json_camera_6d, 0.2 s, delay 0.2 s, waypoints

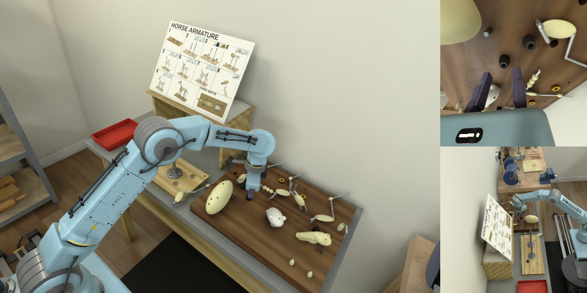R 112 140 906, -6 78 62, 16 -61 78, 39. Base. Camera 714, 6 -79 -61
{"arm": {"position": [0.112, 0.140, 0.906], "rotation": [-0.986, -0.143, 0.088, 0.158, -0.608, 0.778], "gripper": 0.039}, "base": [0.000, 0.000, 0.000]}

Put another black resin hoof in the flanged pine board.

{"arm": {"position": [0.111, 0.143, 0.908], "rotation": [-0.986, -0.142, 0.092, 0.160, -0.611, 0.775], "gripper": 0.039}, "base": [0.000, 0.000, 0.000]}
